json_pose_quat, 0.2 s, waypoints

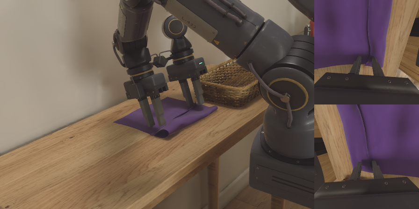R 441 -31 27, -31 0 -95, 95 -1 -31, 30. L 442 149 29, -31 0 -95, -95 1 31, 30. Base. Camera -180 867 452, 60 -71 -37, -77 -63 -5
{"right": {"position": [0.441, -0.031, 0.027], "rotation": [0.111, -0.702, -0.695, 0.109], "gripper": 0.030}, "left": {"position": [0.442, 0.149, 0.029], "rotation": [0.111, 0.695, -0.702, -0.111], "gripper": 0.030}, "base": [0.000, 0.000, 0.000]}

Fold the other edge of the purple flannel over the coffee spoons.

{"right": {"position": [0.455, -0.032, 0.047], "rotation": [0.106, -0.703, -0.696, 0.104]}, "left": {"position": [0.456, 0.148, 0.049]}}
